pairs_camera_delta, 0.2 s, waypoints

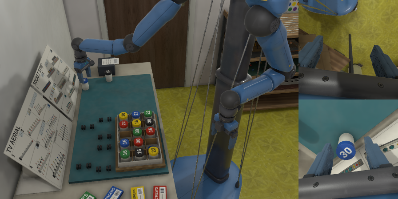R -384 -129 1692, 4 79 61, -44 56 -70, 62. L 327 174 1254, 3 78 62, 54 51 -67, 94. Base. Camera 1042, -3 -78 -62

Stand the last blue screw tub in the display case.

R: position x=-12 y=-10 z=+12 rotation rx=+0.7 ry=+1.6 rz=+1.8 | L: position x=+0 y=+0 z=+0 | base forward=+0 left=+0 turn_left=+0.0
